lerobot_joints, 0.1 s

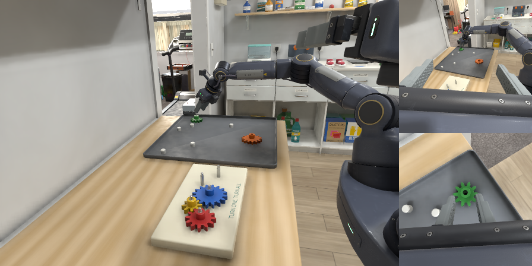R joints 49 59 63 54 91 -57 33, 680 -539 70, 52 -29 -81, -48 -88 0, 35. L joints 22 -20 -16 109 58 101 64, 290 241 392, 38 -92 -13, -92 -35 -20, 110. Torso joints 502. Camera 389 637 424, 23 -90 -36, -97 -23 -4
{"right_j1.pos": 48.6, "right_j2.pos": 59.1, "right_j3.pos": 62.8, "right_j4.pos": 54.5, "right_j5.pos": 91.2, "right_j6.pos": -56.5, "right_j7.pos": 33.0, "right_grip.pos": 32, "left_j1.pos": 22.1, "left_j2.pos": -19.7, "left_j3.pos": -15.8, "left_j4.pos": 109.1, "left_j5.pos": 58.1, "left_j6.pos": 100.8, "left_j7.pos": 64.5, "left_grip.pos": 100, "t1.pos": 502.1}

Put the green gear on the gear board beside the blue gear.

{"right_j1.pos": 47.7, "right_j2.pos": 60.7, "right_j3.pos": 62.3, "right_j4.pos": 52.2, "right_j5.pos": 90.9, "right_j6.pos": -55.9, "right_j7.pos": 32.0, "right_grip.pos": 32, "left_j1.pos": 22.0, "left_j2.pos": -19.7, "left_j3.pos": -15.7, "left_j4.pos": 109.1, "left_j5.pos": 58.1, "left_j6.pos": 100.8, "left_j7.pos": 64.5, "left_grip.pos": 100, "t1.pos": 502.0}
